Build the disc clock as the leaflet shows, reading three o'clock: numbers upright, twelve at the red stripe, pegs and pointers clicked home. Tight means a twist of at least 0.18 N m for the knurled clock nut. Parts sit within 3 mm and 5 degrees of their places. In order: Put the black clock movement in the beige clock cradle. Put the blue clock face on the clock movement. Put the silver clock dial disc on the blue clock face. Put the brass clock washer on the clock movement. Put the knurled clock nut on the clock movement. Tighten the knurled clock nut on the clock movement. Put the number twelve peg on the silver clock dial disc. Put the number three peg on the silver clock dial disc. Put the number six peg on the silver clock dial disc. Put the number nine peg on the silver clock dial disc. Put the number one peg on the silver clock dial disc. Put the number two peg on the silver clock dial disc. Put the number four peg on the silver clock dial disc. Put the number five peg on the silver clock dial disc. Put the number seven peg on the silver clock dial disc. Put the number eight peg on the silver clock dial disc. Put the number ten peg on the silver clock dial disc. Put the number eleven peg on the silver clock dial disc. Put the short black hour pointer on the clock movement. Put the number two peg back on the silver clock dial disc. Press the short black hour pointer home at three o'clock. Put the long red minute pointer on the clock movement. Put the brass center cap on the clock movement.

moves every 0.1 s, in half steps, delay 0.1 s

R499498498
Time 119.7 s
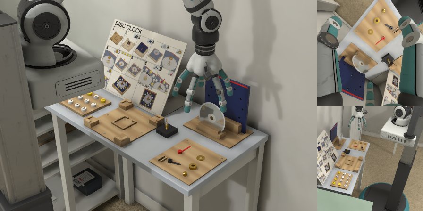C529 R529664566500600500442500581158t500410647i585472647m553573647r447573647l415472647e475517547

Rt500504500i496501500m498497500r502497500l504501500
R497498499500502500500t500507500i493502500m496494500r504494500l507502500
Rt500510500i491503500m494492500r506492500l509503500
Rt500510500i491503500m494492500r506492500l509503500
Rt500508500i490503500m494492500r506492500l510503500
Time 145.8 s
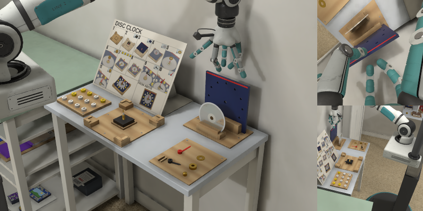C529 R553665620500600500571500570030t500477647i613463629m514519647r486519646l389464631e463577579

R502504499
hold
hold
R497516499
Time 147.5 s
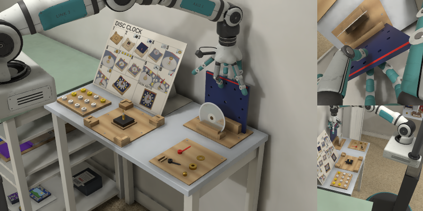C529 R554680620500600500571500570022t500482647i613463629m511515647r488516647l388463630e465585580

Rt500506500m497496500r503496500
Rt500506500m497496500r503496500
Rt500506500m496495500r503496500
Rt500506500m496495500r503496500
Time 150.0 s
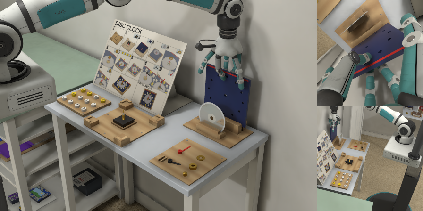C529 R554669620500600500571500570005t500491646i589471645m506509647r494510646l409470645e463579579

R489398493
R480394490
R469400485
R449420476
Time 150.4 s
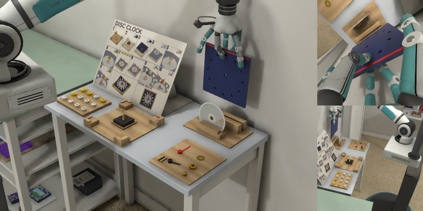C529 R550647618501600501571499570005t500491646i589471645m506509647r494509646l411471645e458564577

R429442466
R412466461
R403486460m491482488
R399498461
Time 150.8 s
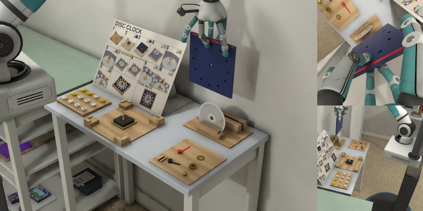C529 R535639612501600501571499570005t500491646i589471645m506509647r494509646l411471645e448547572

R399500466
R397502473
R395506478
R395508484
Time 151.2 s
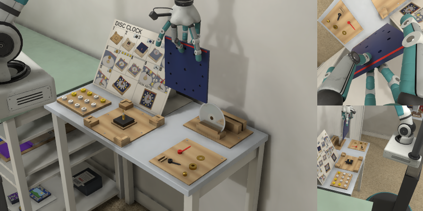C529 R510640605501600501571499570005t500491647i589471645m506509647r494509646l411471645e428530565

R395510491
R396512499
R395514503
R396514505
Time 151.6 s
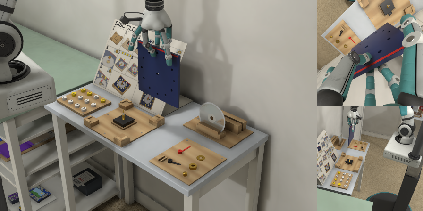C529 R487644604501600500571499570005t500491647i589471645m506509647r494509646l411471645e414523561

R396514507
R395516510
R396518511
R398520511m491482487r508484488
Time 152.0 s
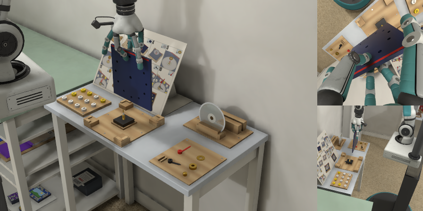C529 R464648607501600500571499570005t500491647i589471645m506509647r494509646l411471645e403519558

R401526509
R417546506
R440564504
R466566501
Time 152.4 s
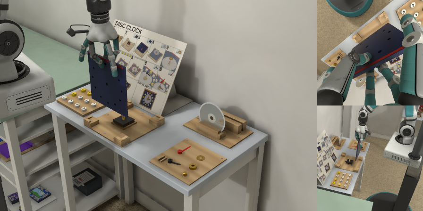C529 R446658609501600500571499570004t500491647i589471645m506509647r494509646l411471645e400519559

R487558498
R497544497
R499530498
R499514498
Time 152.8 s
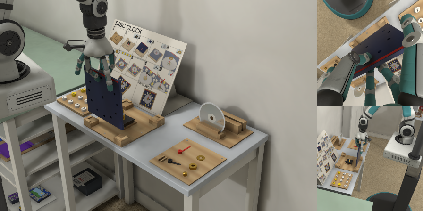C529 R444668609500600500571500570004t500491647i589471645m506509647r494509646l411471645e406521566

hold
R501498496
Rm492482487r507484489
hold
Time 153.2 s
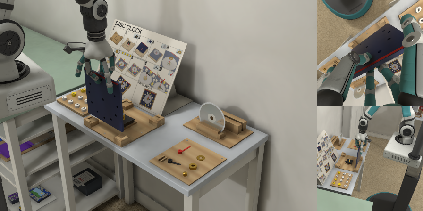C529 R444669609500600500571500570004t500491647i589471645m506509647r494509646l411471645e406522567

hold
hold
R501498497
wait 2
R507508495499500504500
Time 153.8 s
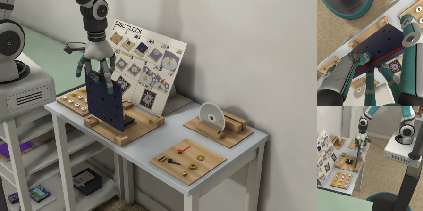C529 R445669609500600500571500570004t500491647i589471645m506509646r494509646l411471645e407522567

R513518493501502508500
R511518494500502506500
R504512494
R502506493
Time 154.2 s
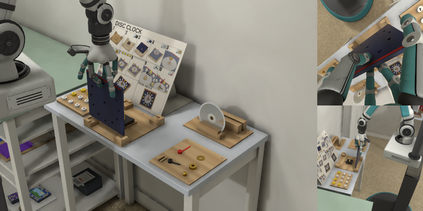C529 R446673608496600500572503570004t500491647i589471645m506509646r494509646l411471645e411524569

R504502492
R504500494
R501502497499500498500
R496502501497500497500
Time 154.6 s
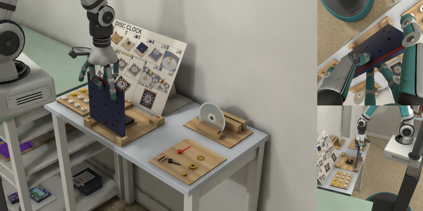C529 R447674608496600500572503570004t500491647i589471645m506509646r494509646l411471645e412524570

R495504504495500498500
R496504508495500498500
R499504509494500500500
R507504513489500506500
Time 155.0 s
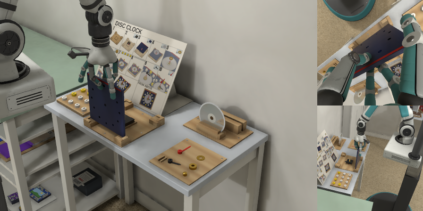C529 R446675609498600496572504569004t500491647i589471645m506509646r494509646l411471645e412525573

R519502519486500514500
R532504529481500519500t501522485m493482488r506484489
R540510535478500523500
R543516538476498523500
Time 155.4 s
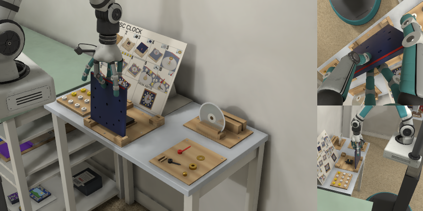C529 R451676615487598484570520568004t500491647i589471645m506509646r494509646l411471645e421533582

R541520538478498523500
R541526537483500519500
R538530535486500514500
R535536532489500510500
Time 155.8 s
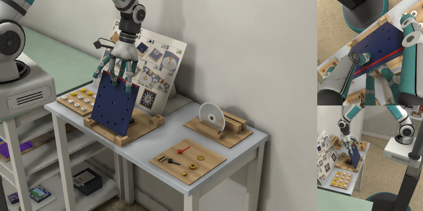C529 R460680623472591470565541564005t500491647i589471645m507509646r494509646l411471645e432548594

R533540528493500509500
R531542527496500506500
R528544524497500503500
R521538518t501519486m492479486r506481488
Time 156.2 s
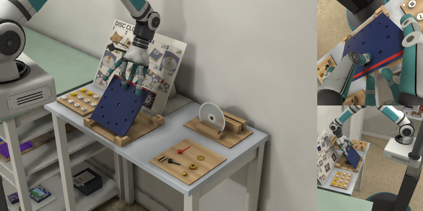C529 R467689630467587464562549561006t500493646i589471645m507511647r493511647l411471645e440563601

R515528512500500500500
R506514504
Rt501517489r507479487
hold
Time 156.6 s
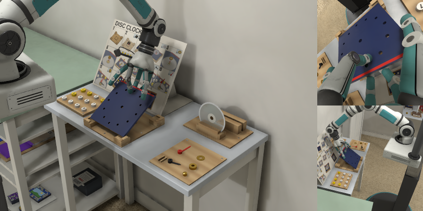C529 R470694633466586463562551560006t500494644i589471645m507512648r493512647l411471645e441568603

hold
R500508500t501514491m493480487r506481488
R501516504t501512493m494481489r505482490
R503518503500500500500t501511494m495482489r504483490
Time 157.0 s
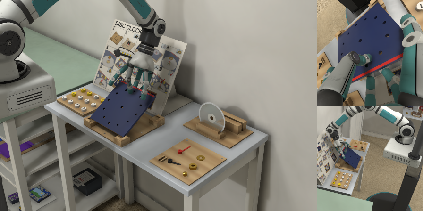C529 R470695633466586463562550560007t500494645i589471645m507512648r493512647l411471645e442570604

R505518502t501510495m495483490r504484491
R505520502t501509495r503484491
R503518501t501508496m495483490
R500512500t501507496r503484492
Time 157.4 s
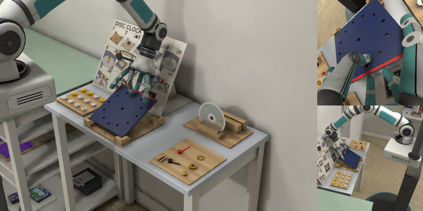C529 R471699635465585462561552560008t500493645i589471645m507513648r493513647l411471645e443574605

R499506498t501507497r503485493
Rt501507497
Rt501507497
Rt500496500i503499498m502502500r500499500l494498497
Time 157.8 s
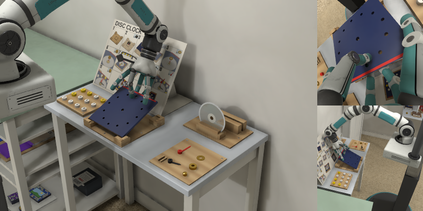C529 R471700635465585461561552559009t500492646i589471645m507513648r492513648l411471645e443575605

Ri505498497
Rt500497499i507498497m502502500r500499499l493498497
Rt500490504i507498496m502502500l494498496
Rt500490504i505499497m502502500l494498496
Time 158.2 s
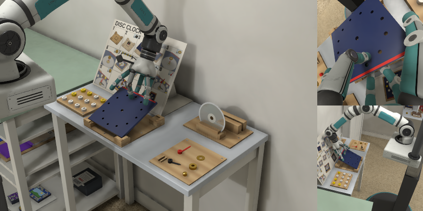C529 R471701635465586462562551560014t500488645i595469642m509515648r492514648l404469642e443574605

Rt500490504m502503501l495498497
Rt500490503i504499497l494498496
Rt500490503i504498497l495498496
Rt500489503i504498497
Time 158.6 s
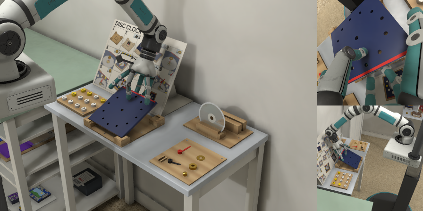C529 R471700635466586463562550560025t500475650i599468639m511518649r492514648l398467637e443574605

Rt500489503i505498496l496499497
Rt500489502l495499496
Rt500489502i504499497l495499496
Rt500489501i505499496
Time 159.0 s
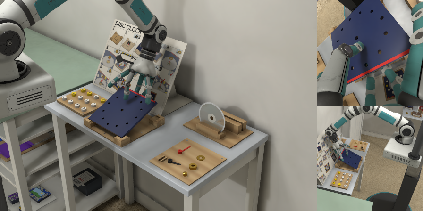C529 R471700635466586463562550560034t500461654i604466635m511518649r492514648l393465633e443574605

R499500498t500489501i505499496r500499500l496499496
R502506499505500496500t500489501i504499496l497499497
R504512501510500492500t500489500i504499496l498499498
R504516501512502492500t500489500r500500499
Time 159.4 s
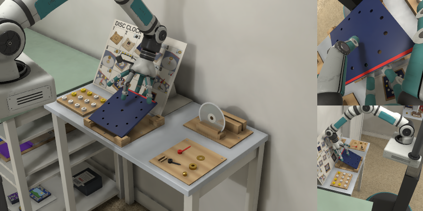C529 R471702635468588465563548561044t500447655i609465631m511518649r492514648l389464630e443573605

R504516501512502492500t500489499
R503518501511500490500t500489499
R503518501511500490500t500489498
R503516501513500489500t500489498
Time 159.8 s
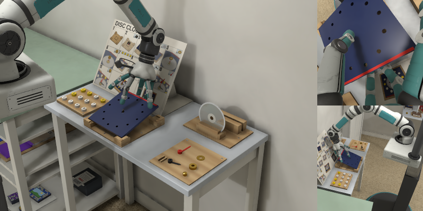C529 R472706636474592472566538565053t500433654i610465630m511518649r492514647l389464629e442571604

R502514499513500489500t500489498
R501514497511500490500t500489497
R501516497509500490500t500489497
R502516499509500490500t500489496
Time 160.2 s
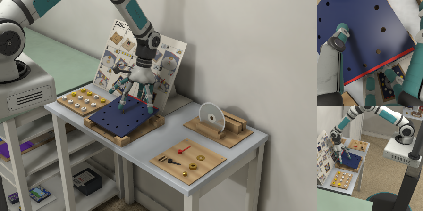C529 R473710637481596481569527567063t500419651i610465630m511518649r492515647l389464629e442569603

R500516500510500492500t500489496
R499518498508500493500t500490496
R501518497506500494500t500490495
R503514501506500494500
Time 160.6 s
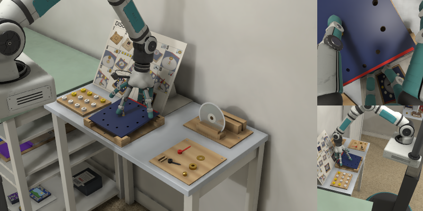C529 R473715637486598486570519569072t500405646i610465630m511518649r492515647l389464629e442569603

R506508504506500494500t500495498
R509502507508500493500t500493496
R511496507509500490500t500493496
R508486504
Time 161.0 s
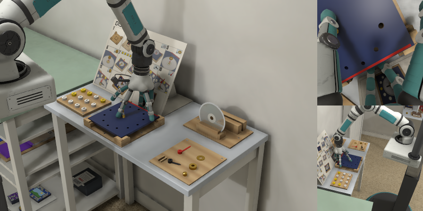C529 R475717639491599492571512570078t500397641i610465630m511518649r492515647l389464629e442569603

R503480501505500496500t500497498m500500499
R500476500t500497498
R498470494501500497500t500496497m502501500
R497454486503500497500t500496497m502501500
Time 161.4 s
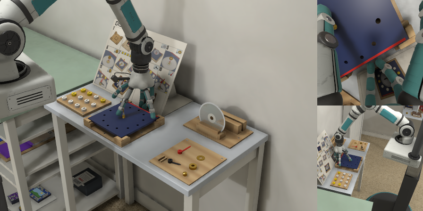C529 R476712640494600495571508570080t500392638i610465630m511518648r492514647l389464629e440564601

R495440474505500496500t500496497m502502500
R496432463505502496500t500495496m502501500
R494432460504500494500t500495496
R494444464504500494500t500495496m501500499
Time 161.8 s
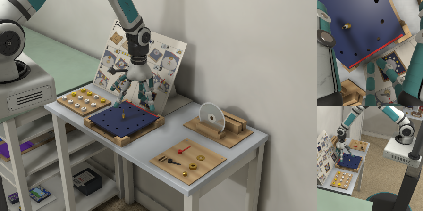C529 R475700634498600498572503570086t500387634i610465630m513519648r492514647l389464629e436550594

R495460474503500497500t500495496
R497480486m500500499
Rt500497497m499499499
R499498498t500497497
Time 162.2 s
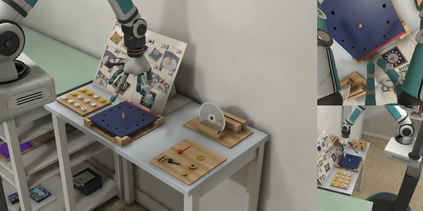C529 R474693630500600500572500570089t500382630i610465630m514519647r492514647l389464629e433546590

Rt500495495
Rt500511509i496501504m498498500r497501500l501500501
Rt500511509i494502505m496495497l506502505
Rt500512509m496495497r496503501
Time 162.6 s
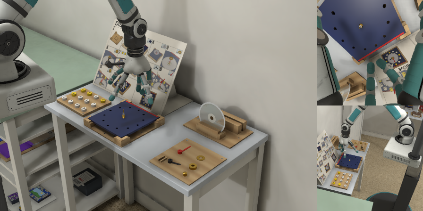C529 R474693630500600500572500570086t500384632i609465632m512517647r490514647l389464630e433546590

Rt500510507i494502504m496495497r497504502l506502505
Rt500510507i494502504m496495497r497504502l506502504
Rt500509505i494502504m497495496r497504501l506502504
Rt500503502i494502504m497495497r497504501l506502504
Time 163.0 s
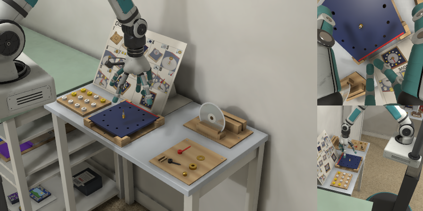C529 R474693630500600500572500570076t500398642i601467637m507511643r487518649l397466636e433546590

Rt500501500i494502504m497495497l506502504
Rt500502500i493502504m497495496r497504501l506502504
Rt500502500i493502503m497495496r497504501l506502504
Rt500504501i493502503m497495496r497504501l506502503
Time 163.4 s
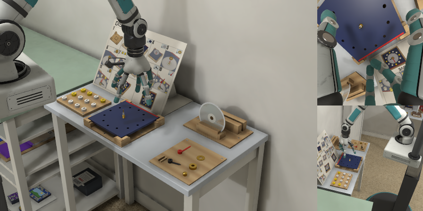C529 R474693630500600500572500570072t500402643i594470642m504505638r484522650l404469640e433546590

Rt500506502i493502503m496496496r497504501l507502503
Rt500507503i493502503m496496496r497504501l507502503
R502496495502498499500t500508502i494502502m496495495r497504500l507502503
R514490480504488492500t500507502i495501502m497495495r497504501l506502502
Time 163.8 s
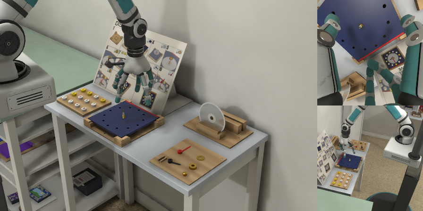C529 R474693630500600500571500570067t500409645i586472645m500500634r480527651l411471644e433545590

R528482465507478485500t500506501i496501501m497495495r497504501
R538476452510464480500t500506501i497501501m497495495r497505501l504501501
R543474447510452473500t500506500m497496494r497504500l504501501
R541476449506448470500t500505500i498501500m497496494r497504500
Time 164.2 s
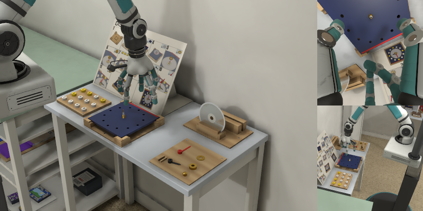C529 R481689623511599507554488583070t500417647i581474646m496494628r477532652l417473646e433540582

R536478453504448469500i498501500m497496494r497504500l503501501
R534480458504448469500i498501500m497496494r497504500l503501500
R532480459501448468500i497501500m497496494r497504500
R534482458499448466500m497496494r497504500l502501500
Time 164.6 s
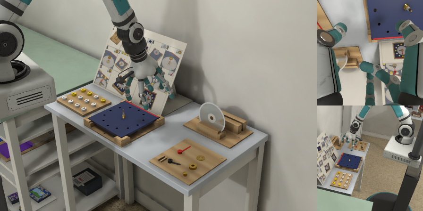C529 R490685614529594518514477596075t500421647i579475647m493490621r474536651l421474647e432535574

R537484459496450465500i497501500m497497494r497504500l503501500
R539488461496452463500i497501500m497497494r497504500l503501500
R540494463493452462500i497501500m498497494r497504500l503501500
R539500465491454463500i497501500m498497494r497504499l503501500
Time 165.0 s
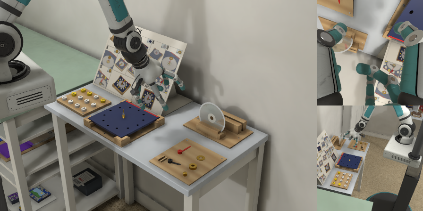C529 R498682606543585530471482594082t500421647i575476647m489486614r470541651l425475647e436535568

R540504469490454461500m499498495r497504499l503501500
R541508473490456459500m499499496r497504499
R544514476489458457500i499500500m500499496r497505499
R546520480488458455500r496505499
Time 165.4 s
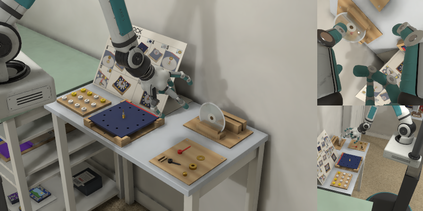C529 R508683600555573541438502578088t500421647i573477647m488483608r467546651l428476647e445542563

R545526482488460455500m500500497r496505499
R541530485490462453500m500500497r496505499
R543534489489464451500m500500497r496505499
R543538491489468451500m500500497r496505499
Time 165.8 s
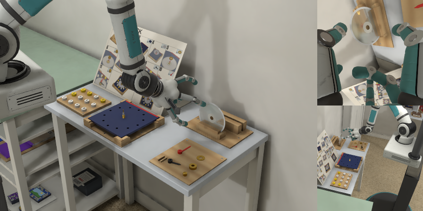C529 R518689597563556554423533555093t500421647i572477647m488483604r463551649l428476647e459556558

R545542495488470449500m500500497r496505499
R545546497490472446500m500500497r497505499
R545546497492476448500m500500497r497505498
R538540495493484456500r497504498
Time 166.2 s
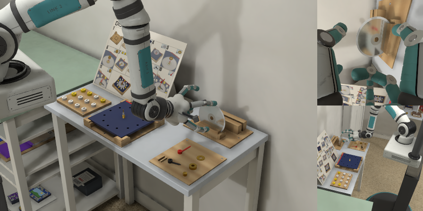C529 R529698597567536565432565534097t500421647i572476647m488483600r458557648l428476647e470578554

R528530496495490468500r498503499
R516514498498496484500
Rr499501500
hold
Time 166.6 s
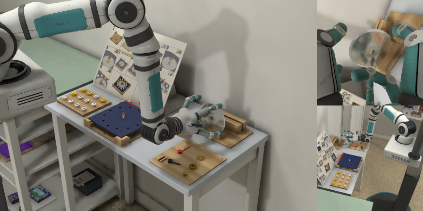C529 R534703597569524568445578528100t500421647i572476647m488483599r456561647l428476647e473588552

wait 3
R498498501
hold
R498498501
R498498501
hold
R500500500t500499500
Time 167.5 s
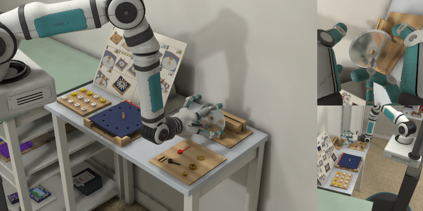C529 R534703597569524568444578528100t500421647i572476647m488483599r456561647l428476647e473588552

R507504508504500494500
R515510518507500491500
R521514522511500488500
R521514524512500487500
